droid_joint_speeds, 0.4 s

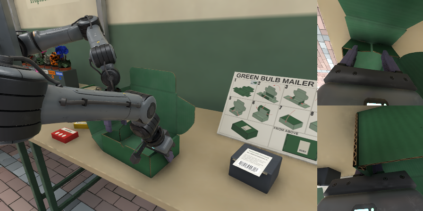R joints 88 57 -109 101 -39 -9 96, 570 -251 33, 42 29 -86, -56 83 1, 17. L joints 105 0 -111 96 -67 12 130, 418 -51 89, 0 -1 -100, 83 56 -1, 70. Torso joints 354. Base. Camera 374 -795 458, 28 89 -37, 95 -31 -3

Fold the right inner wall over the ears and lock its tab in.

[-0.02, -0.01, 0.00, -0.02, 0.02, 0.00, -0.01, 0.82, 0.00, 0.00, 0.00, 0.00, 0.00, 0.00, 0.00, 0.25, -0.002, 0.000, 0.000, 0.000]
